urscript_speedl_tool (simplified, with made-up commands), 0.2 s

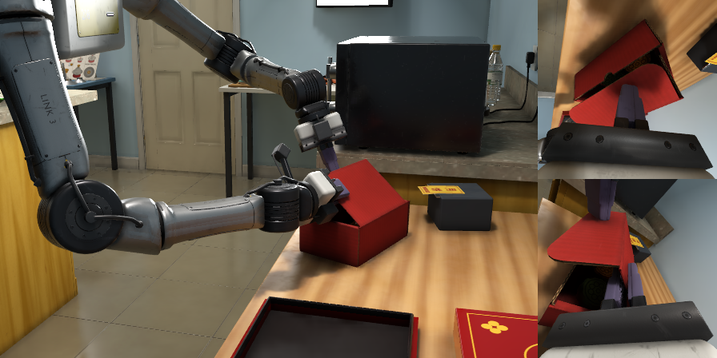R 128 326 1082, 66 7 75, 50 -78 -37, 7. L 132 310 1207, 34 90 -27, 94 -31 15, 0. Base. Camera 453, 0 27 96, 100 0 0

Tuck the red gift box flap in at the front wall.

right: speedl(in_tool([0.000, 0.000, 0.000, 0.00, 0.00, 0.00]), a=5)
right: rq_move(243)
left: speedl(in_tool([-0.011, 0.011, 0.107, 0.00, 0.00, 0.00]), a=5)
left: rq_move(254)
set_base([0.000, 0.000, 0.00])
